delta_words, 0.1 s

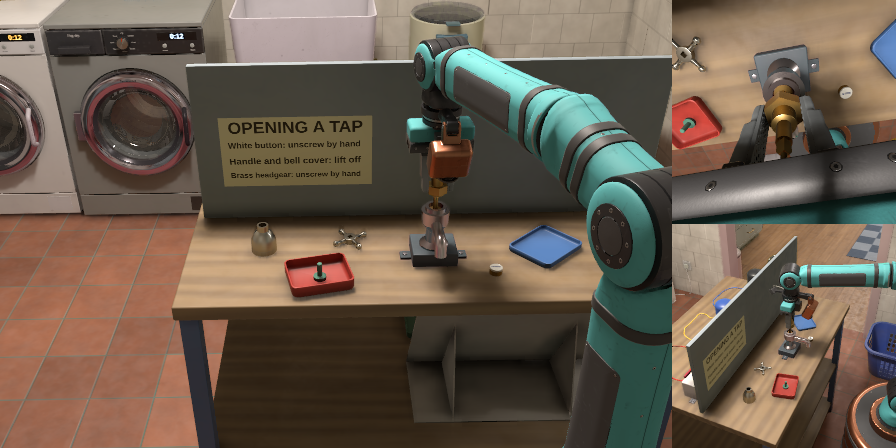R 173 639 1192, 0 100 0, 100 0 7, 33. Camera 1646, -1 52 86, 100 2 0

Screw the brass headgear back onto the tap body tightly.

R down 3 close 10
